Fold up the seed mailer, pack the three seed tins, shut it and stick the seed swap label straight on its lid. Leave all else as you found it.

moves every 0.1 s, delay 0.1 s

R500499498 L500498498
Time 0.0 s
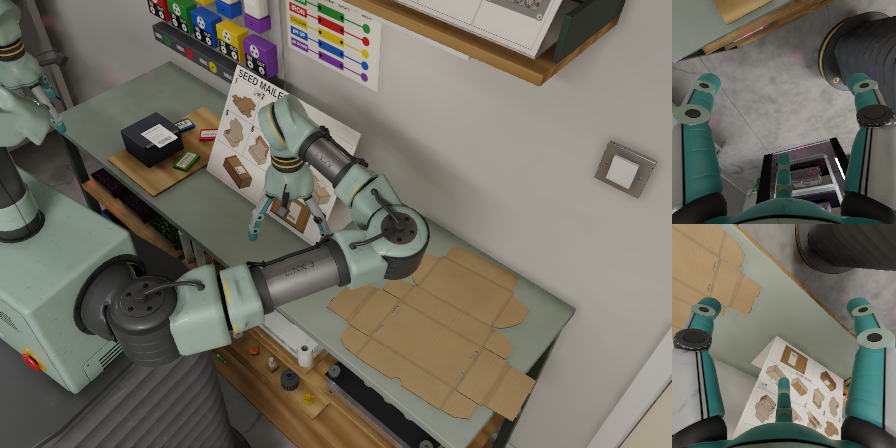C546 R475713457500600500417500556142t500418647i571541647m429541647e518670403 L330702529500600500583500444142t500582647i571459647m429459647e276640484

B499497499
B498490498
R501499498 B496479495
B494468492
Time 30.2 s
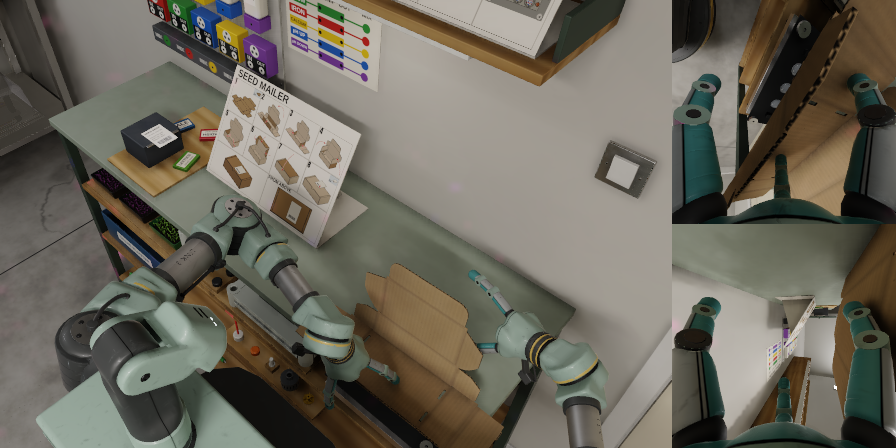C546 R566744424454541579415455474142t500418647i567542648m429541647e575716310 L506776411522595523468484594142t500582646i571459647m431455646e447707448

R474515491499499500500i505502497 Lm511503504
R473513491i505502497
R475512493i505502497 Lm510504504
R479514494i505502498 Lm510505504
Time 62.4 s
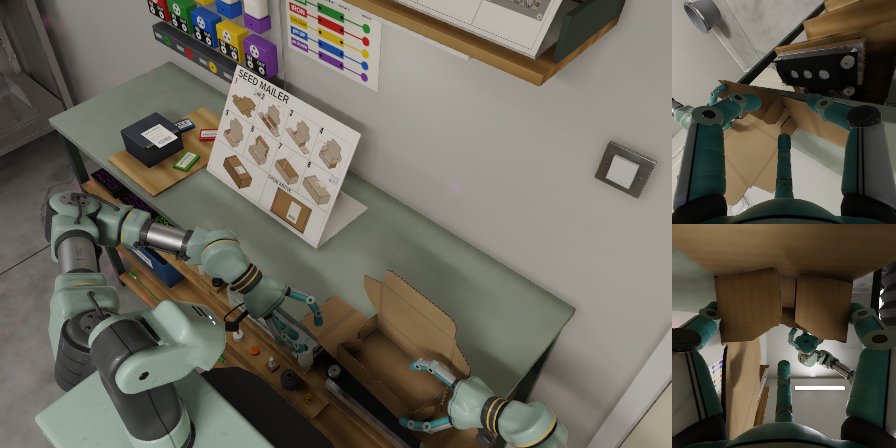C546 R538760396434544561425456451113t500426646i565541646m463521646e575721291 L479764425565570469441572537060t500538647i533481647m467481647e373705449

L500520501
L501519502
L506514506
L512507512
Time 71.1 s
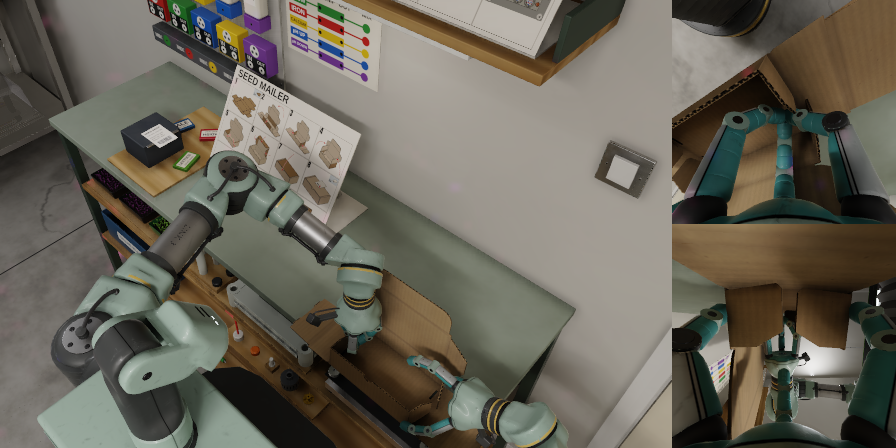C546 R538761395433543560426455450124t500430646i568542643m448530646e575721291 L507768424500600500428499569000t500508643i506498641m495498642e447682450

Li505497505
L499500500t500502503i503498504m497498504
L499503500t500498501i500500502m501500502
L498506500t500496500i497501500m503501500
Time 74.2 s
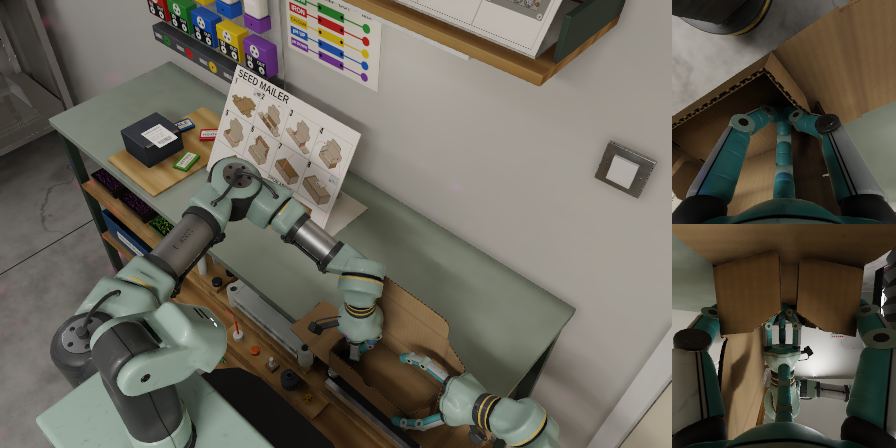C546 R534758396435544562425455452114t500430649i569541646m460523650e575720291 L508772422501600500428500569000t500506646i506497646m495497646e449685450

Rt500527498i476483506m513492495
R496499501t500527497i475480505m510494495
R496500501t500521499i480481505m501499499 Lt500482490
R497503501t500516500i487483504m492505501
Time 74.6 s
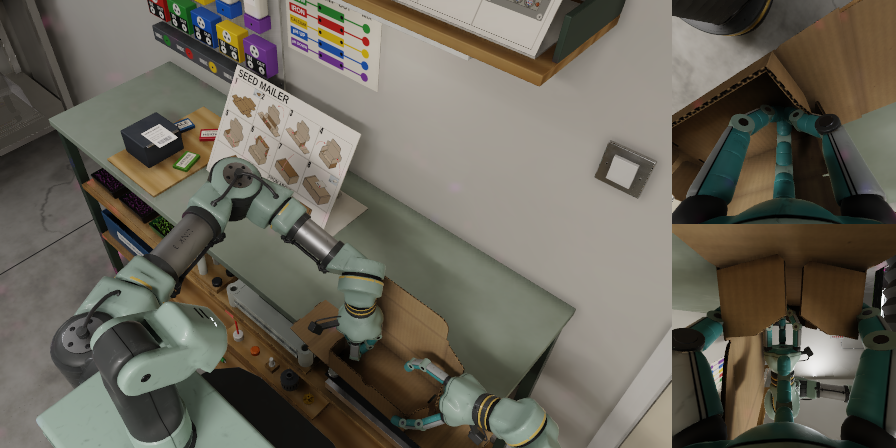C546 R534759396435544562425455452103t500434647i567544645m473516645e575720291 L508772422500600500428500569000t500506646i506497646m495497646e449685450

R497504501t500512501i492486504m487508502
R497506501t500510501i494488504m487508502 L498507499500500500500
Rt500508501i495490504m489506501
Rt500507501i495490503m492504500
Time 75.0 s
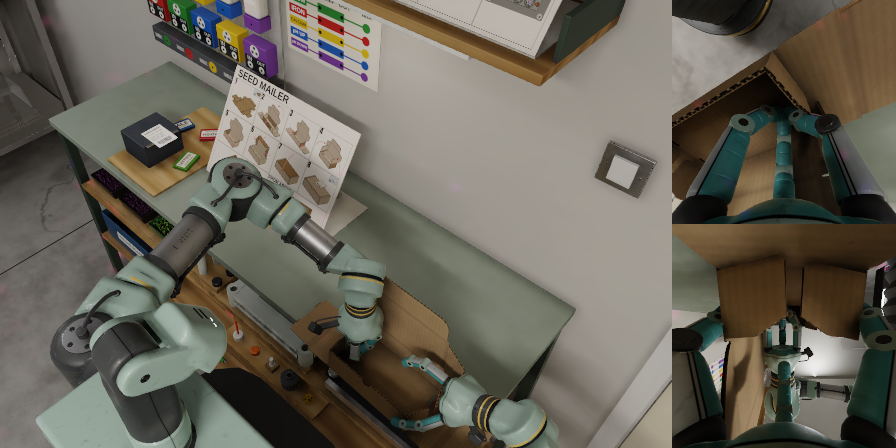C546 R534759396435543562425455452114t500433646i568545645m459524647e575721291 L508772422500600500428500569000t500506646i506497646m495497646e449685450

Rt500506501i496491503m494503500
hold
Rt500511501i493487504m502499500
Rt500516501i487481505m511494499
Rt500523500i478475506m520489497 L498500499
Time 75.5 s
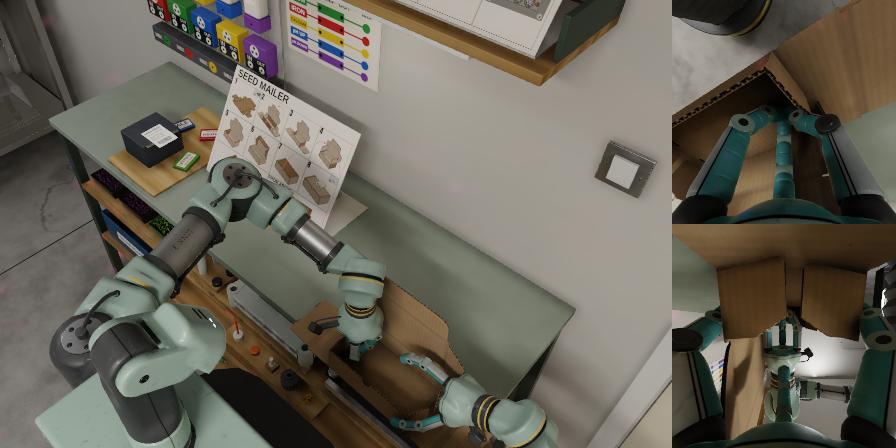C546 R534759396435544562425456452118t500434646i568545645m454526647e575721291 L508772422500600500428500569000t500506646i506497646m495497646e449685450

Rt500524500i478474506m518490497 L498488499
Rt500520500i484477505m506496499 L498475499
Rt499515501i489481505m494503502 L499463500t500482489
Rt499511501i492484504m488507502 L498458501t500486491i482510487m518511486
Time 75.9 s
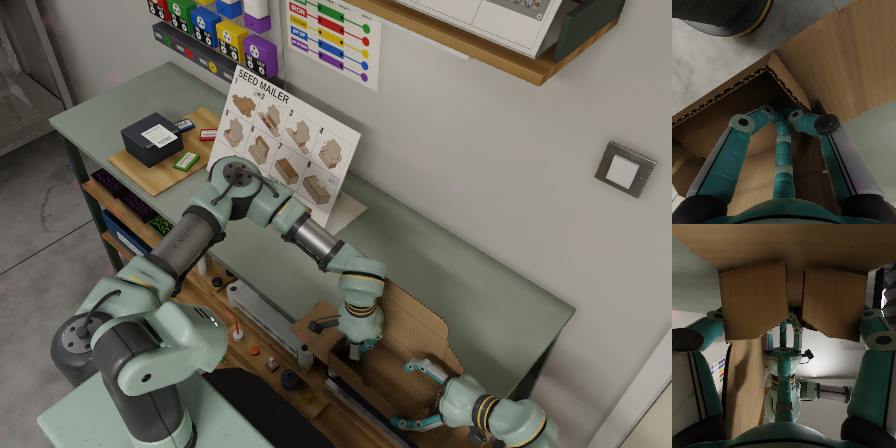C546 R534760396435544562425455452104t500435646i567545644m471517645e575721291 L508768421500600500428500569000t500506647i506497646m495497647e448682450

Rt500508501i494486504m487507501 L496457501499499498500t500504498i500500496m501501496
Rt500507501i495488504m489506501 L490462502496497494500t500520500i520488500m480489500
Rt500506501i496489504m492505500 L477471503492495489500t500530501i527484501m473484501
Rt500505501i497490504m494504500 L465483506489493485500t500526501m476486502
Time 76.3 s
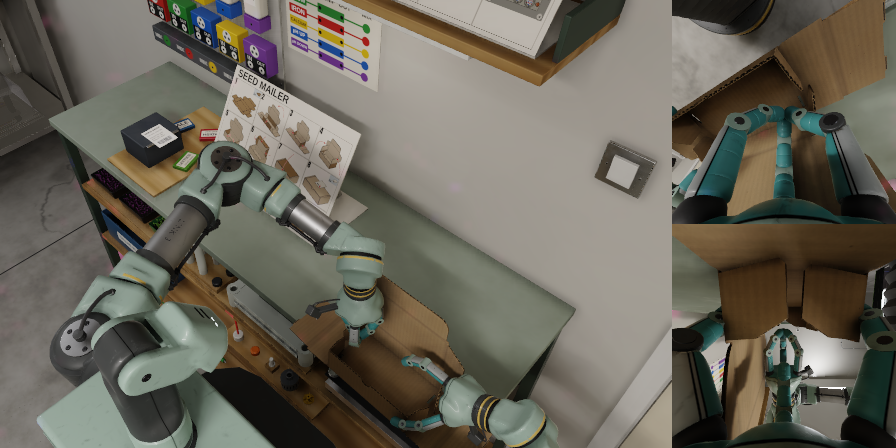C546 R534760396435544562425455452115t500434646i568546644m458524647e575721291 L507757421502600499427502569005t500512645i509495645m491495645e445676451

Ri496490503 L457493507487491482500m484491500e418518521
Rt500510501i493486504m502499500 L454499507486491481500m494496500
Rt500516500i487481505m511493499 L454502506486490480500m498499500
Rt500523500i479475506m520488498 L454503506486491480500
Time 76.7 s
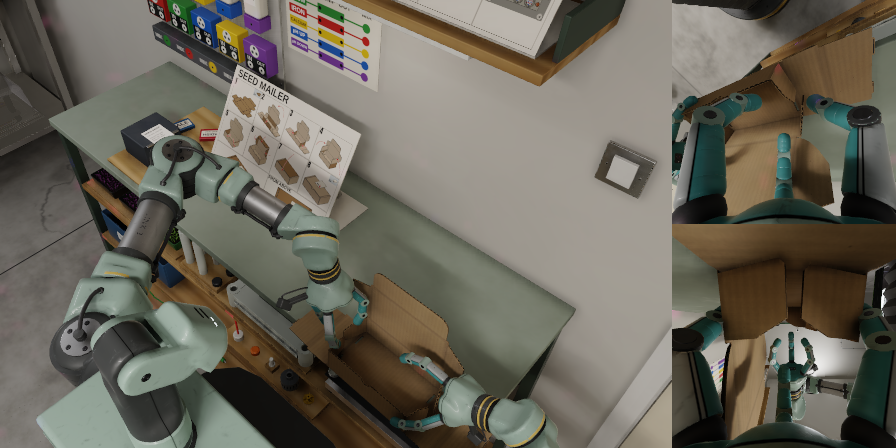C546 R534760396434544562425455452119t500434647i568545645m453527647e575721291 L496753423520597488424524560059t500538647i533481647m467481647e421680457

Rt500523500i478474505m518490497 L454504506487490480500
Rt500520500i483475505m508496499 L456509506486491481500
Rt500516501i489480505m495503501 L461517506486491481500
Rt499512501i492484504m488507502 L469527506487491481500
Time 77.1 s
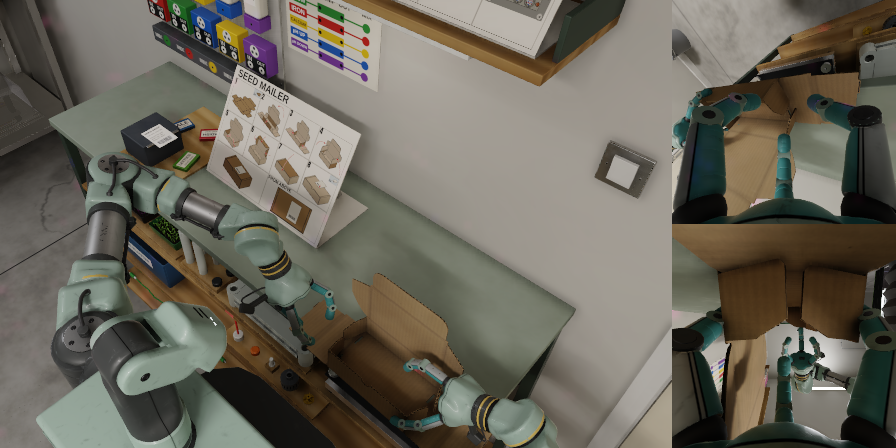C546 R534760396435544562425455452103t500434647i566545645m471517645e575721291 L482754425543587477426549547060t500538646i533481647m467481647e390689456

Rt500509501i494487504m487507502 L480535506488491482500
Rt500508501i495488504m489506501 L489540505491493486500
Rt500506500i496489503m492505500 L495542504e495520495
Rt500505500i496490503m494504499 L501535506498498496500e506513501
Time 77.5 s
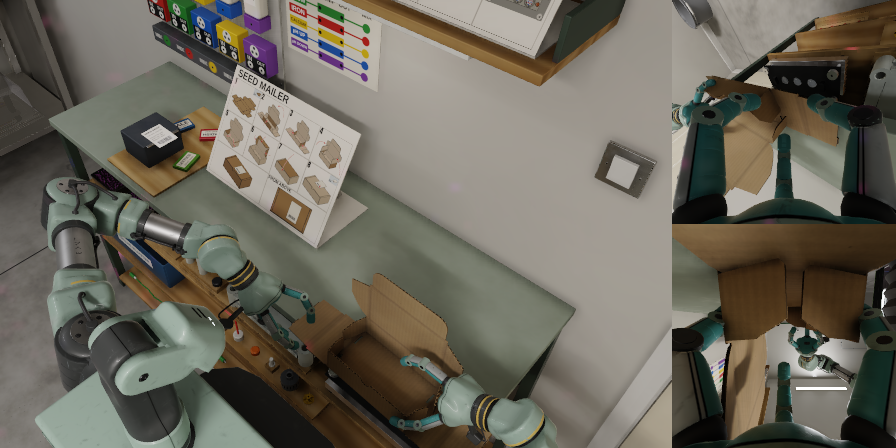C546 R534760397435544562425455452116t500434647i568545644m457525647e575721291 L475765427562572470435569531060t500538646i533481647m467481647e372700449

Ri497491503m495503500 L507521508
Rt500509501i494487504m501499500 L511508511
Rt500514501i490483505m509495500 L514500513
Rt500520501i482477506m517490498 L514497514
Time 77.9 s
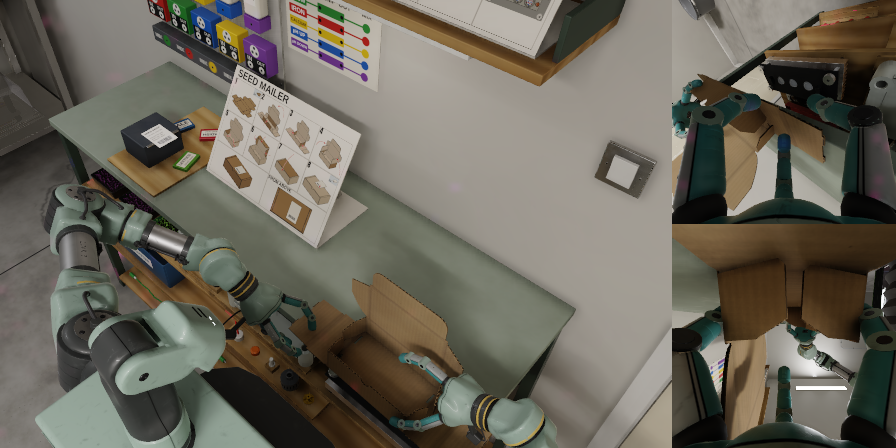C546 R534760397434544562425455452118t500434646i568545644m453527647e575721291 L477773429564571470436571530060t500538646i533481647m467481647e376701450

Rt500523500i478474506m518489497 L515497514
Rt500521501i482475506m510494499 L512497511
Rt500516501i489480505m498501501 L508498507
Rt499512501i492484504m490506502
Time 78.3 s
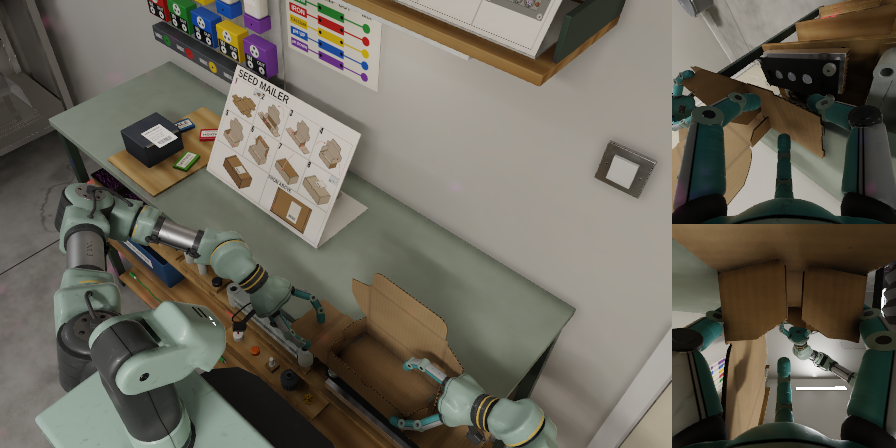C546 R534760397435544562425455452104t500435647i567545645m470517645e575721291 L481772434564571470436571530060t500538647i533481647m467481647e379702452

Rt500509501i494486504m487507502
Rt500508501i495488504m489507501
Rt500506501i496489504m491505500
Rt500505500i497490503m493504499 L499496499
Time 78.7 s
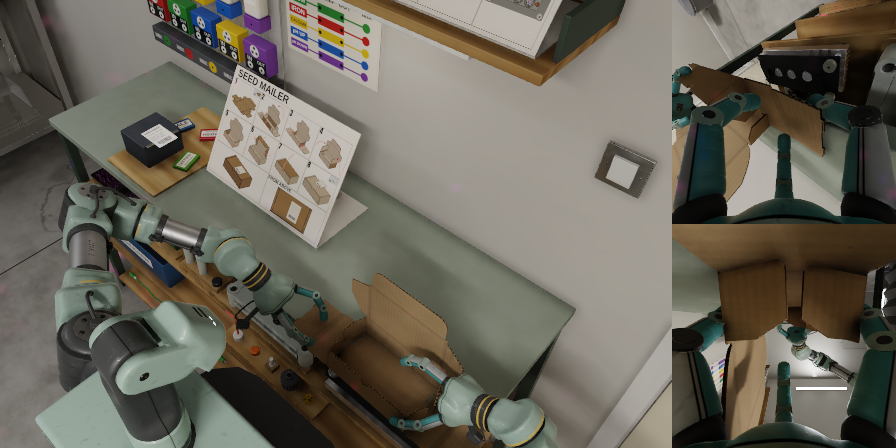C546 R534760397435544562425455452114t500434646i568545644m458524648e575721291 L482772434564571470436571530060t500538647i533481647m467481647e380702452

Rt500504500i497491503 L498485499
Rt500509501i494487504m501499500 L498472499
Rt500515501i488482505m510494500 L501463499499501499500
Rt500522501i480476506m519489498 L504461498499503498500
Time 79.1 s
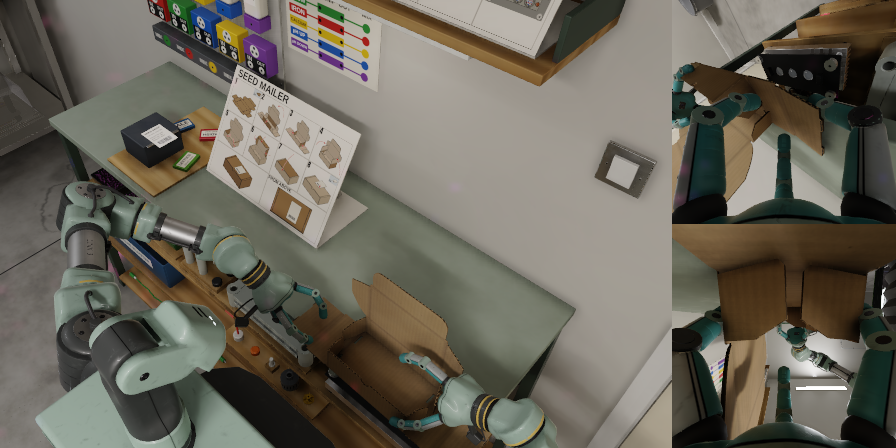C546 R534760397434544562425455452119t500433646i568545645m453527647e575721291 L482767434564571470436571530060t500539647i533481647m467481647e378699452

Rt500524500i478474506m519489497 L507466498498506496500t500499501
Rt500522500i482475505m510495498 L510471498497508494500t500498500
Rt500516501i489479505m496502501 L511475498496509492500t500496500
Rt499513501i493483504m489507502 L512477498495509491500t500495499
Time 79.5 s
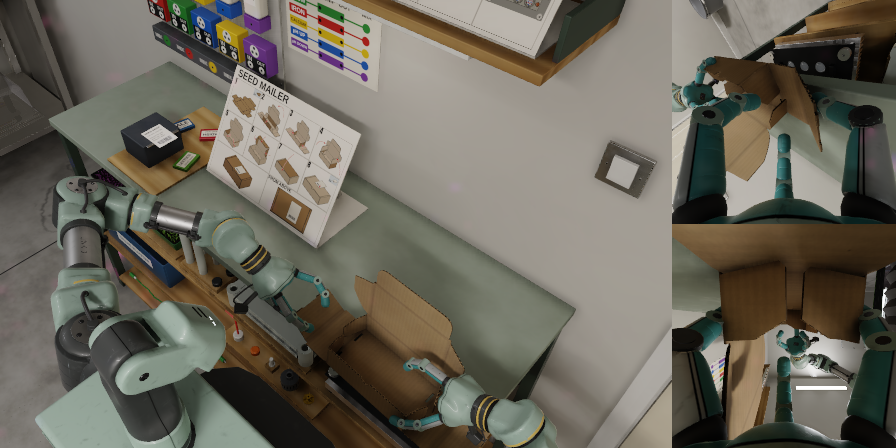C546 R534760397435543562425456452104t500434646i566546645m471517645e574721291 L484757434565567465441574532062t500541648i533481647m467481647e378698452

Rt500510501i495485504m487508502 L514479498494510491500t500494499
Rt500508501i496487504m489506501 L516481497493512491500
Rt500507501i496488504m491505501 L519481497493514490500t500494499
Rt500506501i497489504m493504500 L520482496492514490500
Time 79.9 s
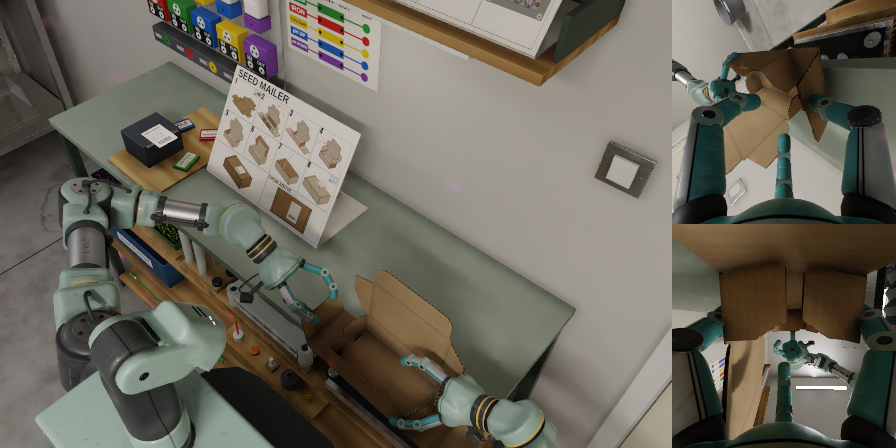C546 R534760397435543562425455452115t500433646i568546644m459524647e574721291 L488751433567559455450580533061t500539647i533481647m467481647e380699452

Rt500505500i497490503 L519484495492512489500t500496499
Rt500511501i494486504m502499500 L517488493491509488500t500499499
Rt500516501i488481505m511493499 L515490492490506488500t500503500
Rt500523500i480475505m520488497 L514492490489505488500
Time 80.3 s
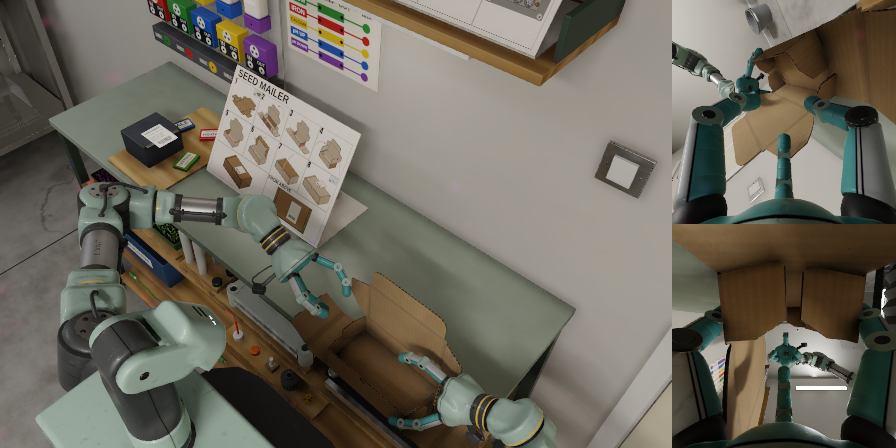C546 R533760397434543562425455452118t500434646i567545645m454527647e575721291 L494746431566545440467589530058t500535646i533481647m467481647e388706454

Rt500524500i479473505m518490497 L515495488487503486500
Rt500521500i484475505m508496499 L515498486486502485500
Rt499516501i490480505m495503502 L511500489489500488500
Rt499513501i493484504m488507502 L506500493493500493500
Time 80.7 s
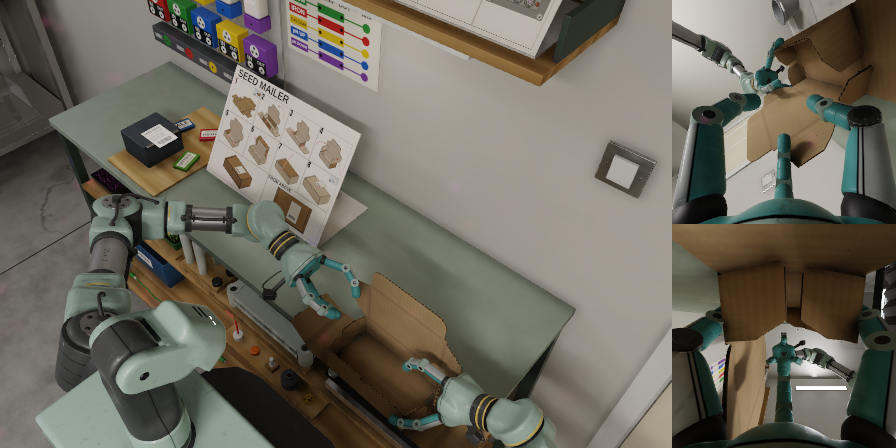C546 R533760397435543562425455452103t500434646i566545645m471517645e575721291 L499744428569526432482597518060t500537646i533481647m467481647e392714452

Rt500510501i495487504m487507502
Rt500508501i496488503m489506500 Lm500500499
Rt500507501i497489503m492505500 L500499499
Rt500506501i497490503m494504500
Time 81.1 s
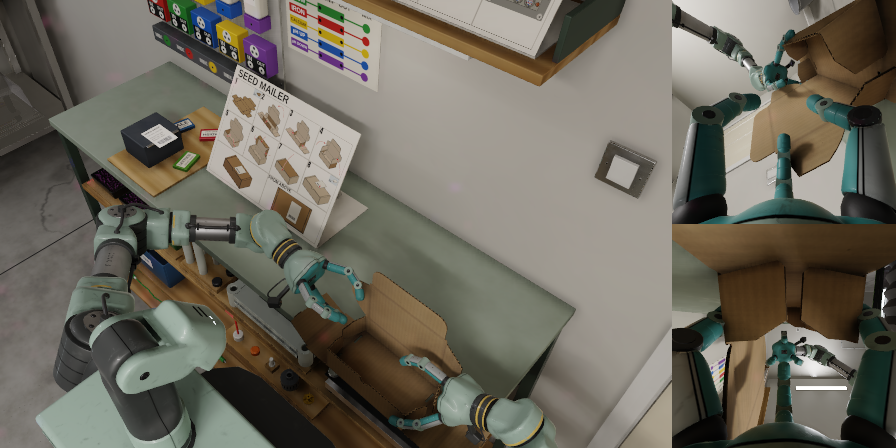C546 R533760397434543562425455452115t500433646i567545645m458524647e575721291 L500744427570520431486598514059t500537646i533481647m467481647e392716452

Rt500505501i498491503m495503500 L497501501503500503500t500492500i492504499m507504500
Rt500510501i495488504m501499500 L493505505508500508500t500497500i496502499m503502500
Rt500515501i490482505m509494500 L489509509513500513500t500488496i483510494m516509495
Rt500522500i481476505m518489498 L486511512516500516500t500477490i470517485m529517485
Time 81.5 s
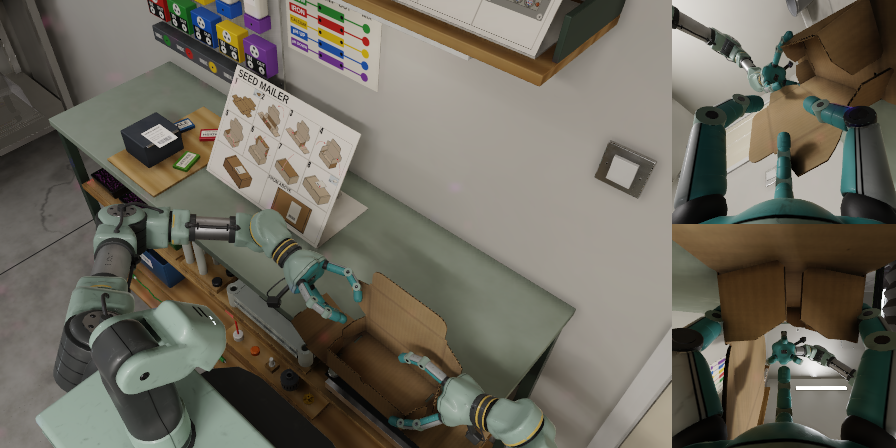C546 R533760397434543562425455452119t500433647i568545645m453527647e575721291 L499745428569526432481597518049t500533646i528483646m472484646e391713453

Rt500524500i479474505m519489497 L485512513517500517500t500498501i498501501m502501501
Rt500523500i482475505m511494498 L485513513517500517500t500504504i507496505m493496505
Rt499517501i489479505m498502501 L486514512517500517500t500502503i502499504m498499504
Rt499514501i492484504m489506502 L487516510517500517500t500485494i483510491m518510491
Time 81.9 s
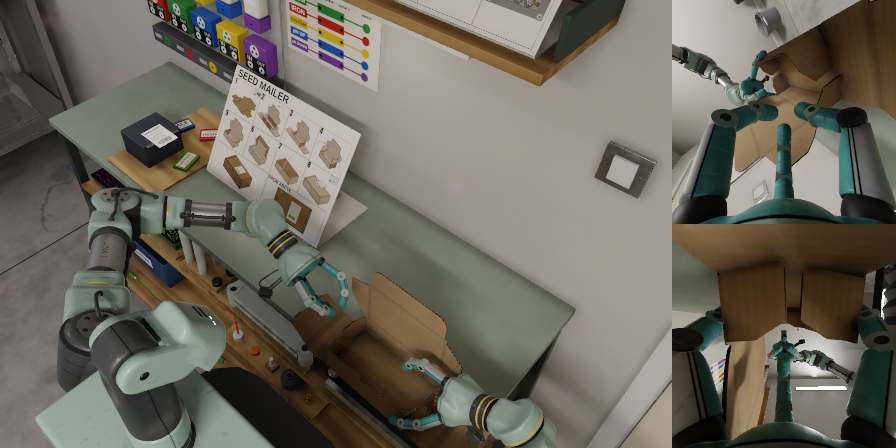C546 R533760397435544562425455452103t500434646i566544645m471516645e575721291 L495749431563547438467588533027t500524645i518490644m482490644e391706454

Rt499511501i494486504m487508502 L490518507517500517500t500501501i504498502m497498502e512477506
Rt500509501i496488503m488507501 L494520503517500517500t500507503e518479506
Rt500507501i496489503m491505500 L499522500517500517500e527478507
Rt500506501i497490503m493504500 L502522497517501517500e531483506
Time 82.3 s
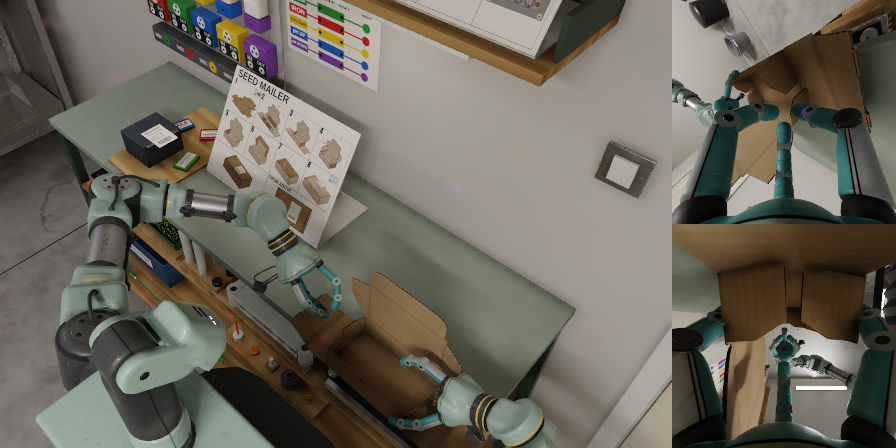C546 R533760397435543562425455452114t500433646i567545645m459524647e575721291 L491756435552568449451573548024t500522645i517490645m484490645e393699456

Rt500505501i497491503 L504523494517501517500i502499500e537483506
Rt500510501i495487504m501499500 L506522493517500517500e541484505
Rt500516501i490482505m509494500 L508519491515500514500e542489503
Rt500522500i481476505m518490497 L512511488510500510500e534492502
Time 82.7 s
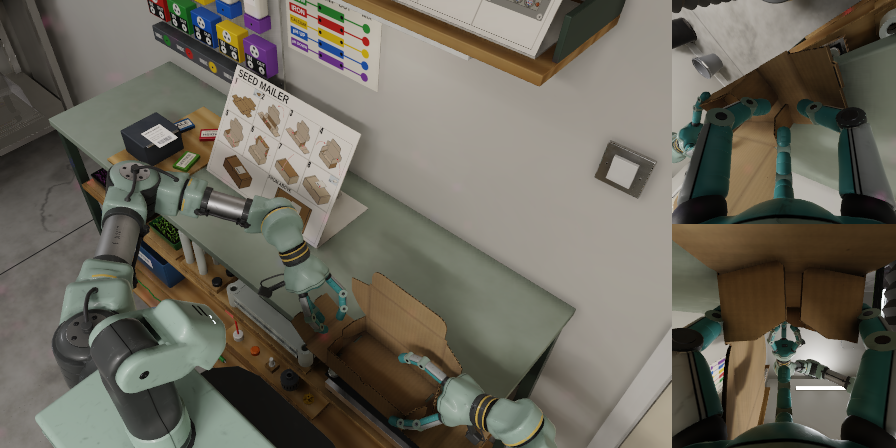C546 R533760397434543562425455452118t500433647i567545645m454527647e575721291 L492765434535586464439550561035t500526647i523487646m478487647e406692458

Rt500524500i479474505m518490497 L515504485
Rt500522500i482475505m510494498 L516501482
Rt499517501i489479505m497502501 L513499484
Rt499513501i493483504m490506502 L509498488
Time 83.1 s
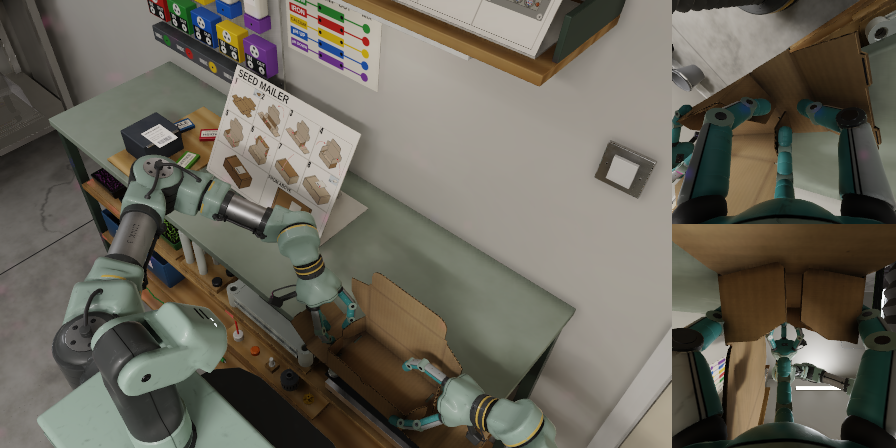C546 R534760397434544562425455452103t500434647i566545645m471517645e575721291 L496768431530591470436542564034t500526647i523487646m478491646e412691458

Rt499510501i494486504m487508502 L503497495m497494502
Rt500508501i495488504m489506501 L496496503i500497501m497493501
Rt500507500i496489503m491505500 L490494509500500499500i500495501m498493501
Rt500505501i496490504m493504500 L486493513i500495501m499493501
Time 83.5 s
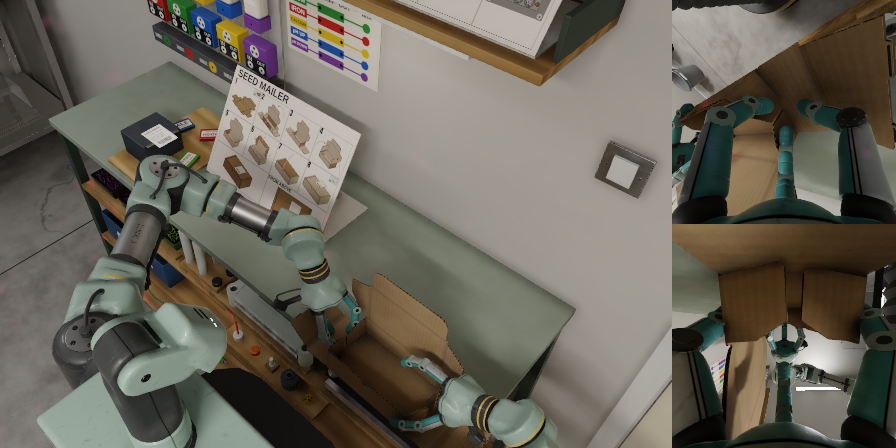C546 R534760396434544562425455452115t500434646i568546644m457525647e575721291 L497767429529591470436542564035t500526647i522489646m477489646e413691458

Ri496490503m495503500 L486493512i500499500
Rt500508501i495488504m499500500 L490496508m500501500
Rt500514501i491484505m507496500
Rt500520500i483478505m516491498 L498499501m501503499
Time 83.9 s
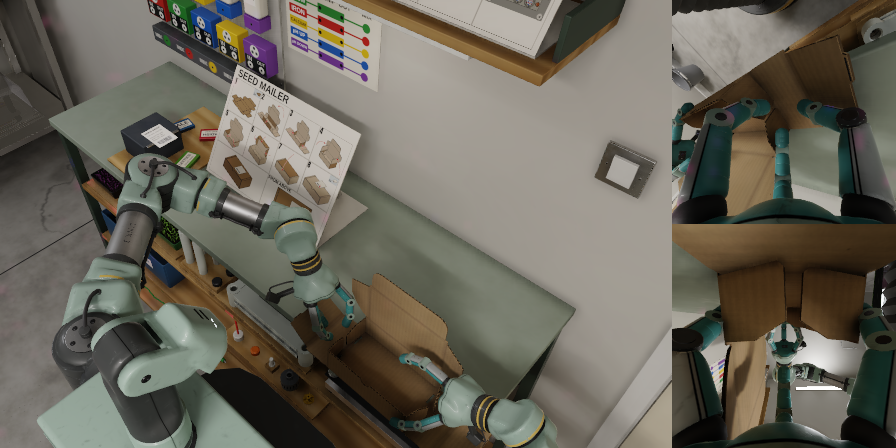C546 R534760396434544562425455452119t500433646i568545645m453527647e575721291 L493766432530591470436542564037t500526647i522486647m477485647e409690458

Rt500524500i477474506m520489497
Ri479474505m514492497
Rt500517501i488479505m499500501 L498497498t500505500i504498500m496498500
R498503500t499512501i492484504m489506502 L494489491498498498500t500512500i511495500m490494500
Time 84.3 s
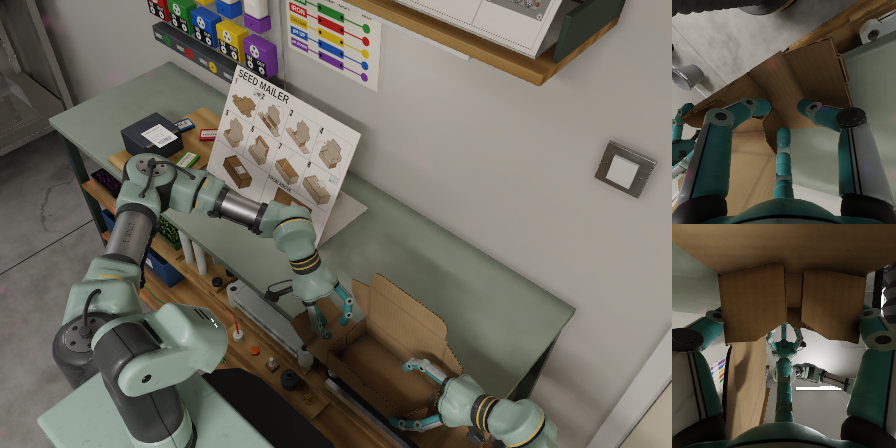C546 R534760396434544562425455452103t500434646i567545645m471517644e575721291 L493766433530591470436542564036t500526647i522486647m477487646e409690458

R498504500t500510501i494487504m486508502 L489481483497494495500i510495500
R498505500t500508501i495488504m488507501 L480478478494490492500
Rt500506500i496489503m491505500 L472481477492486489500
Rt500505501i496490503m494504500 L464489481491484487500
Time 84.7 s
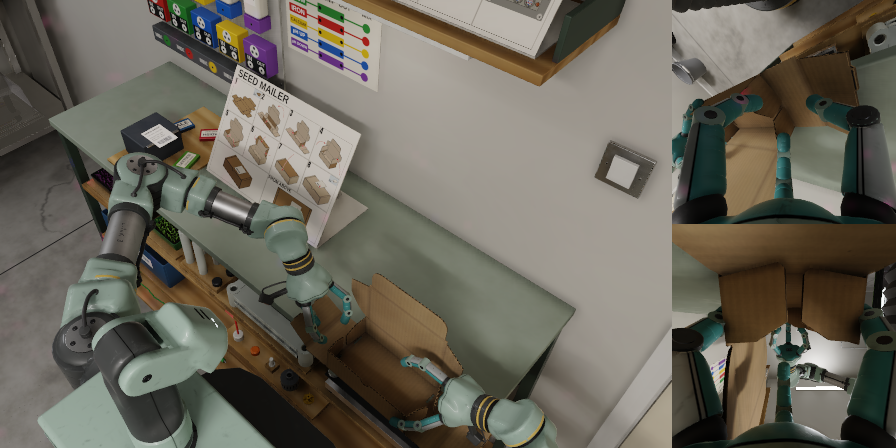C546 R534760397434544562425455452115t500434646i568546644m458524647e575721291 L491761429535589469435546560058t500537647i532482647m468481646e403690458

Rt500504501i497490503m495503500 L461499484490483486500m499500500
Rt500508501i495488504m501500500 L466513490490483486500e439519482
Rt500514501i491483505m508496500 L474525494490484486500e453521482
Rt500520501i484477506m516491499 L485535498492487489500e474520488
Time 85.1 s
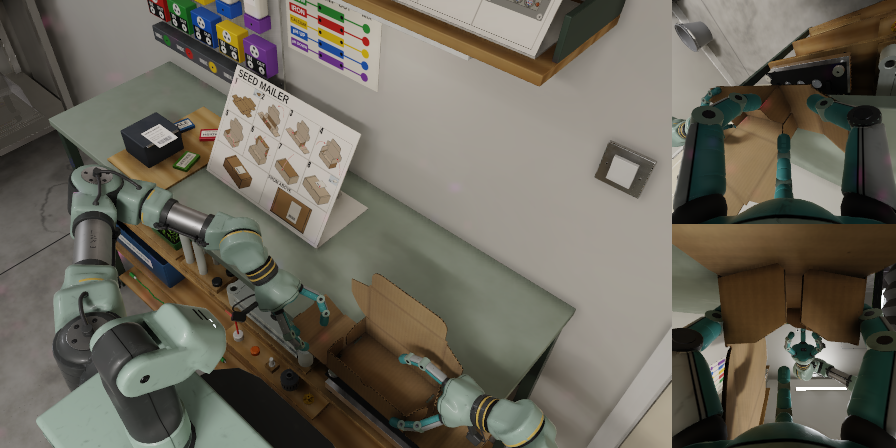C546 R534760397434544562425455452120t500433646i568546644m452528647e575721291 L480760423553579469433561542059t500538647i533481647m467481646e382694454

Rt500524500i479473506m519489497 L493538501495491492500
Rt500522500i481474506m512493498 L502529506
Rt500517500i488478505m500499500 L509515510
Rt499513501i491482505m490505502 L513504513
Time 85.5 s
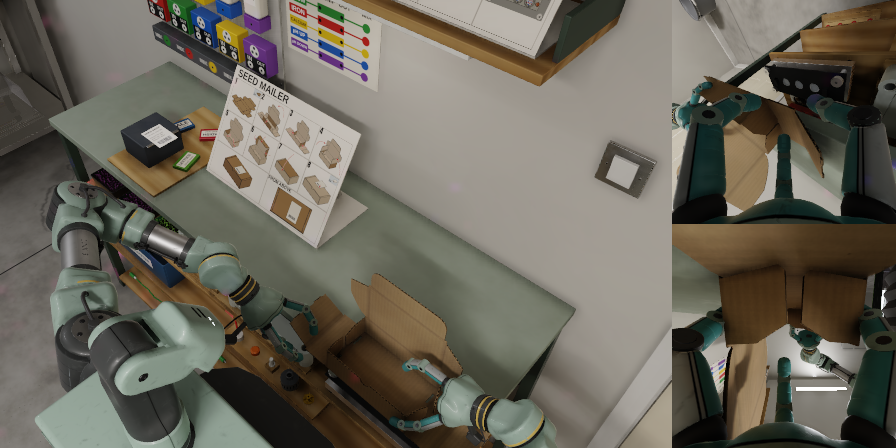C546 R534761397435544562425455452104t500435647i567545645m471517645e575721292 L477772424565571471436571529060t500538647i533481647m467481646e376701451

Rt499510501i493485504m487507502 L515499514
Rt500508501i495487504m488507501 L515498515
Rt500506501i496488504m491505500 L514496515
Rt500505501i496489504m493504500 L511492510
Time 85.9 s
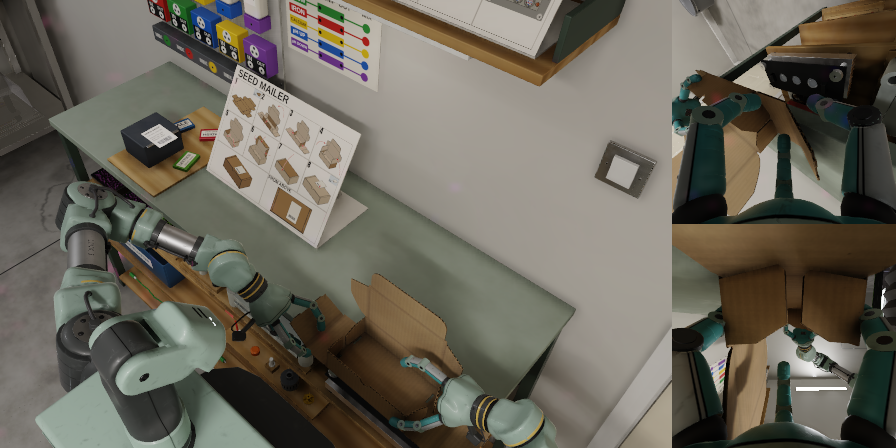C546 R534761397434544562425455452114t500434646i568546644m459523647e575721292 L482772428565570471436571529060t500538647i533481647m467481646e380701452

Ri497490503 L506486505
Rt500507501i495488504m499501500 L502482501
Rt500513501i491483505m507497500 L501479499
Rt500519501i483477506m515491499 L502475498499502499500
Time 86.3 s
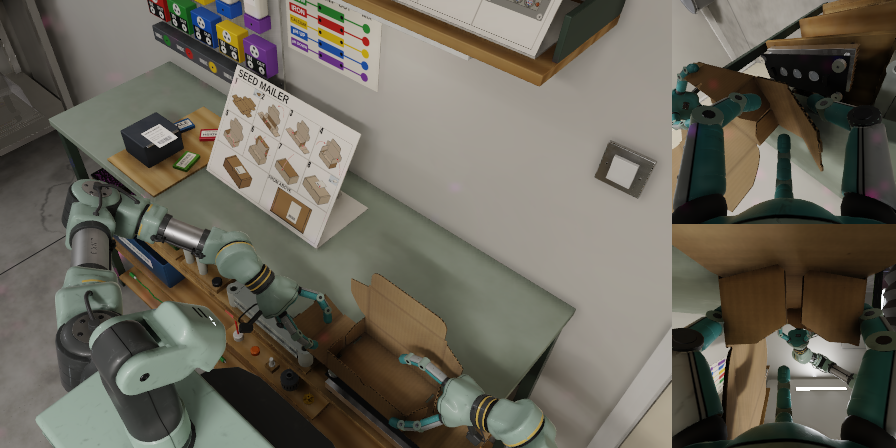C546 R534761397434544561425455452119t500434647i568546644m453527647e575721292 L484769431565570471436571529060t500538647i533481647m467481646e381700453

Rt500523500i478473506m520489497 L504471497499504498500
Ri479473506m514492498 L507467498497508495500
Rt500518500i486477505m501499500 L508467498495511492500
Rt499513501i491481505m491505502 L507474499495509492500
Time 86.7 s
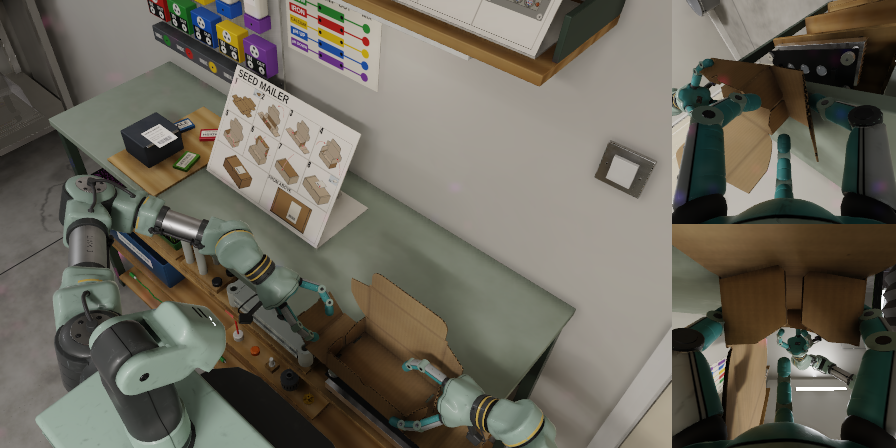C546 R534761397434544562425455452103t500435647i567546645m472517645e575721291 L486760430565568467439573531061t500540647i533481647m467481646e380698453

Rt499510501i493484505m487507502 L504484499497506494500t500497500
Rt500508501i494486504m488507501
Rt500507501i495488504m490506500 Lt500496499
Rt500506501i496489504m493504500
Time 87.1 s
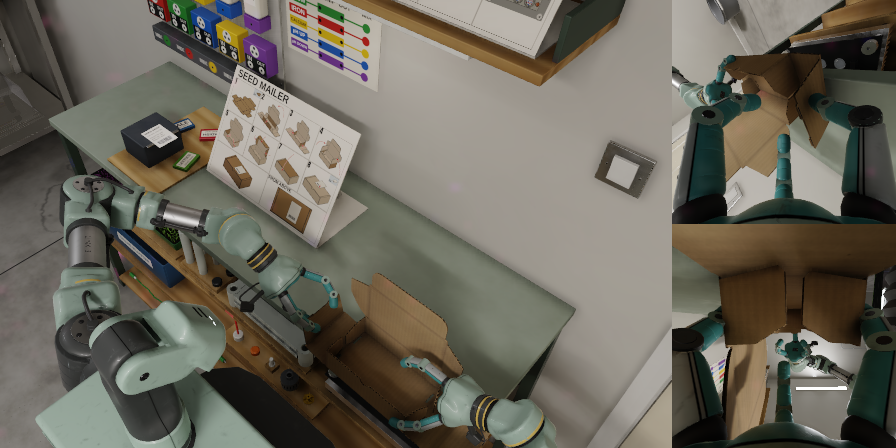C546 R534761397434544562425455452114t500434647i568546644m460523647e575721291 L487754430566563460446578532061t500540647i533481647m467481646e380698453

Rt500505500i496489503m494503499
R499503499t500507501i494487504m499501500
Rt500513501i490482505m507496500 L498502499499498498500t500503500i504497500m496497500
Rt500520501i482476506m516491499 L491509501497494494500t500504500
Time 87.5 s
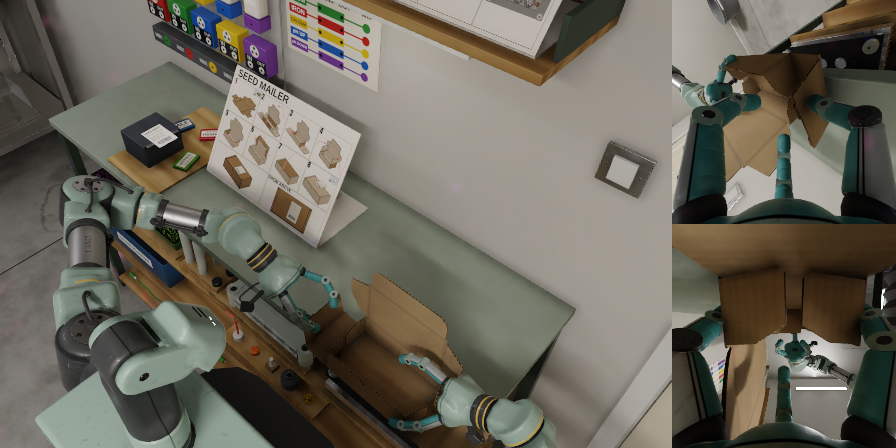C546 R533761397434544561425455452120t500433646i568546644m453527647e574721292 L487754430567563460446578533060t500538646i533481647m467481646e380698453

Rt500524500i478473506m520489497 L486518502494489490500t500506500i505497500m495497500
Rt500522500i481474506m512493498 L485527501492487485500t500508500i506497500m494497500
Rt500517500i487477505m500500501 L490531498491487482500t500508500i506497500m495497500e477537482
Rt499512501i491482505m490506502 L498530494492488481500t500511500i508496500m492496500e484545481
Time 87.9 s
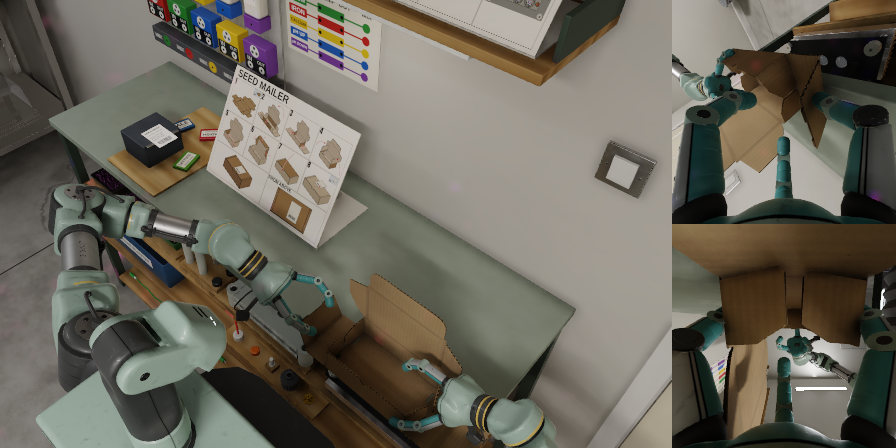C546 R534761397434544561425455452104t500435647i567545644m471517645e575721292 L484760431577552463453585522076t500547646i539477647m461477646e372705448

Rt499509501i494485505m487507502 L506524490493490482500t500507500i504497500m496498500e492547482
Rt500507501i495487504m488507501 L513514485496493488500t500508500i508495500m492495500e502536489
Rt500506501i496488504m491505500 L517503482498496493500t500502500i505497500m495497500
Rt500505500i496489503m493504499 L515492485t500504500i507496500m493496500
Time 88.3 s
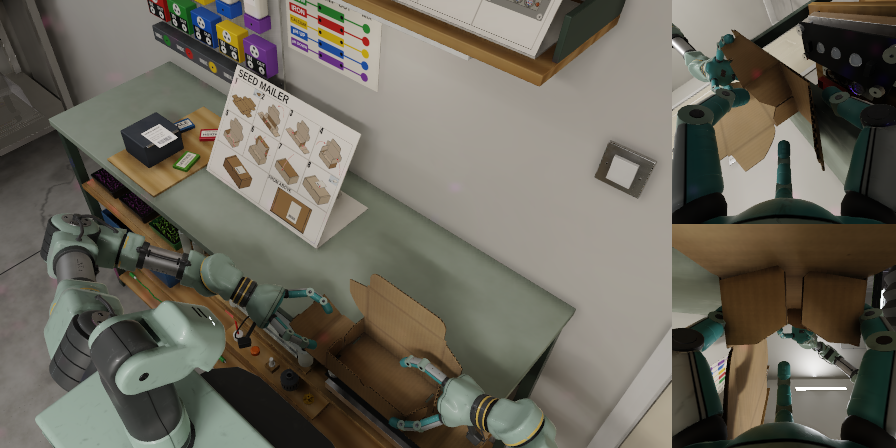C546 R534761397434544561425455452114t500434647i568546644m459524647e575721292 L485767428588536468466593512091t500556647i545474647m455474647e370716444

Rt500505500i496490503m495503499 L509486491t500503500
Rt500510501i494487504m501499500 L503483496
Rt500514501i489481505m509495500 L500483499
Rt500520500i481475506m518490498 L500482498500502500500
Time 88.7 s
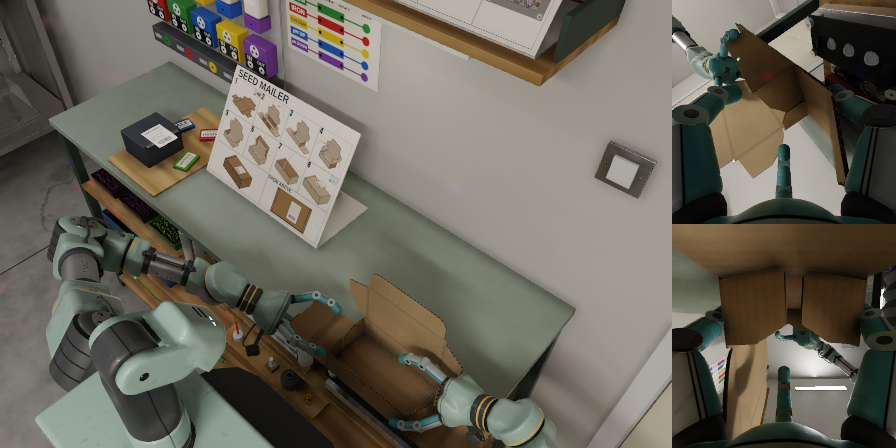C546 R534761397434544561425455451118t500434646i568546644m454527647e574721292 L489763425589534469468594511104t500561646i552470647m449470647e372715445

Rt500523500i478473506m518489497 L501482498500504500500
Rt500521500i481474506m510494498 L504480497500507500500t500498500
Rt500516501i488478505m497501501 L507480497500509500500
Rt499512501i491482505m490506502 L511480496500513500500t500496500
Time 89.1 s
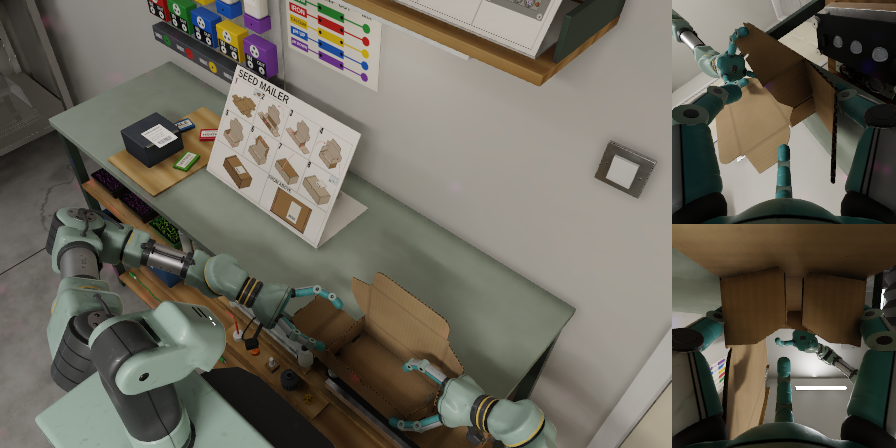C546 R534761397434543562425455451104t500435647i567546644m471517645e574722291 L490758425588534466469594512106t500563646i552470647m448470647e373711447

Rt500510501i494485505m487508502 L514481496500516500500t500495501
Rt500508501i495487504m489507501 L517483495500519500500t500493501
Rt500507501i495487504m491505500 L519485493500521500500t500492501
Rt500506501i495488504m494504500 L519487492500522500500t500491501
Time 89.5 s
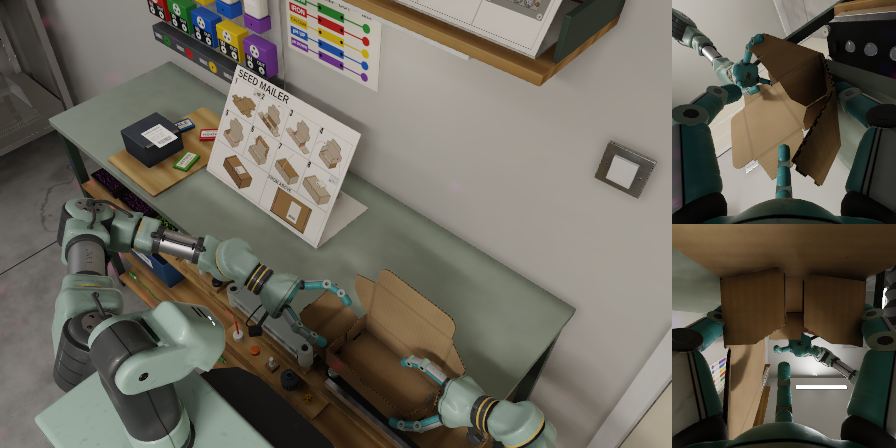C546 R534761397434543562425455452116t500433646i569547644m458524647e574722291 L493753423582534453470594517107t500565646i552470647m448470647e379709450

Ri497490503m495503500 L518490492500521499500
Rt500511501i494486504m502499500 L513492493500515499500t500493501m499500500
Rt500517501i490481505m510494500 Lt500492501
Rt500524500i481475505m519489497
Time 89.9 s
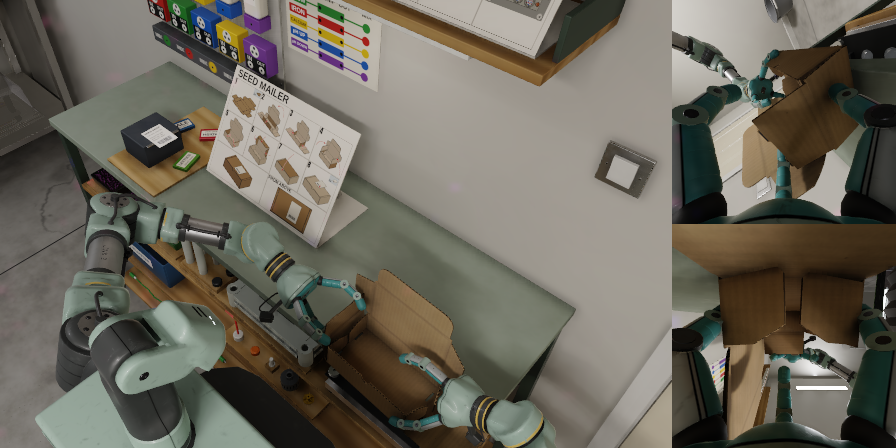C546 R534761397435543562424455452118t500433646i567545645m454527647e574722291 L498750421568535436474594523105t500562647i552470647m448469647e391709454

Rt500525500i480473505m518490497 L501498498
Rt500523500i483474505m509494498 Lt500493500
Rt499517501i490480505m495502502 Lt500493500
Rt499514501i493483504m489506502
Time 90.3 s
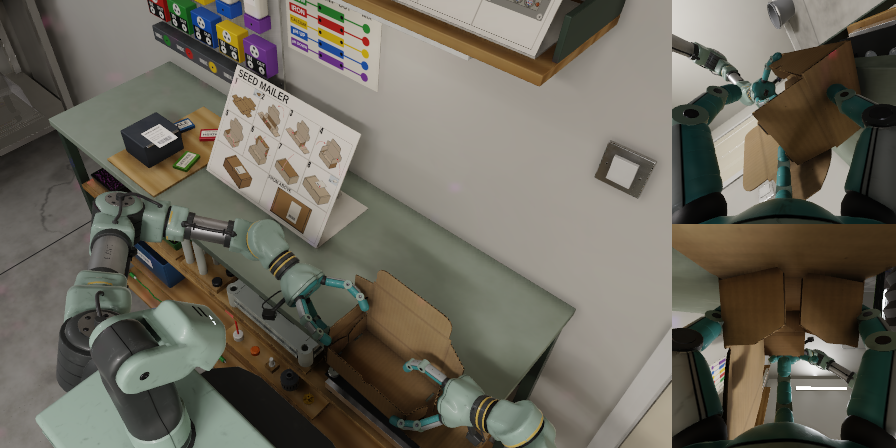C546 R534761397435543562424455452104t500433646i566545645m471517645e574721291 L498750421567535435475594524104t500560647i552470647m448470647e391709454

Rt500510501i495487504m486508502 L501499500498500498500t500493500i496502500m504503500
Rt500508501i496489504m488507501 L500502505495501495500t500492500i491505500m509506500
Rt500507501i497490503m491505500 L499504511491502491500t500483500i480512499m521512499
Rt500506501i497490503m494504500 L498506512490502489500t500474497i470517494m531518494
